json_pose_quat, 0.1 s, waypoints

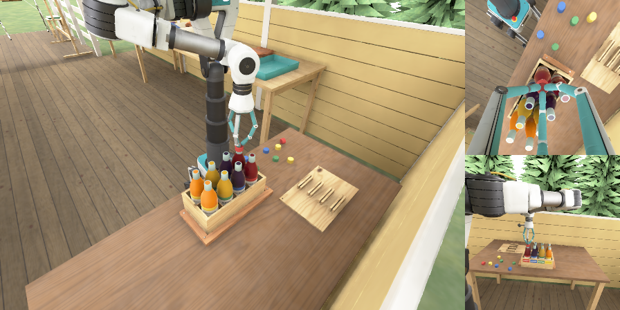R 503 -202 231, 0 0 -100, 99 13 0, 8, tips 0 -11 199, 9 6 198, -8 5 198. Base. Camera 1005 -591 721, -62 44 -66, 57 82 2
{"arm": {"position": [0.503, -0.202, 0.231], "rotation": [0.001, -0.660, -0.751, 0.002], "gripper": 0.008, "thumb": [0.000, -0.011, 0.199], "index": [0.009, 0.006, 0.198], "middle": [-0.008, 0.005, 0.198]}, "base": [0.000, 0.000, 0.000]}

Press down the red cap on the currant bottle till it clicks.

{"arm": {"position": [0.503, -0.203, 0.224], "rotation": [-0.001, -0.660, -0.751, -0.003], "gripper": 0.000, "thumb": [0.000, -0.007, 0.197], "index": [0.004, 0.002, 0.196], "middle": [-0.003, 0.002, 0.196]}}
